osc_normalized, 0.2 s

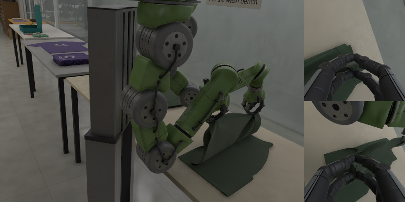R 246 103 1041, -3 62 -78, 82 46 33, 0, tips 18 -4 146, 18 5 147, -18 8 145, -18 -8 145. L 451 410 959, 13 44 -89, 88 37 31, 0, tips 18 4 147, 18 -5 147, -18 -8 145, -18 7 144. Base. Camera 185 -854 1459, -17 91 -38, 98 21 6

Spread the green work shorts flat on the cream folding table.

[-0.041, 0.049, 0.080, 0.006, -0.035, -0.012, 1.00, 0.000, 0.000, 0.000, 0.000, 0.000, 0.000, 0.000, 0.000, 0.000, 0.000, 0.000, 0.000, -0.036, 0.038, 0.039, -0.031, -0.040, -0.002, 1.00, 0.000, 0.000, 0.000, 0.000, 0.000, 0.000, 0.000, 0.000, 0.000, 0.000, 0.000, 0.000, 0.000, 0.000, 0.000]
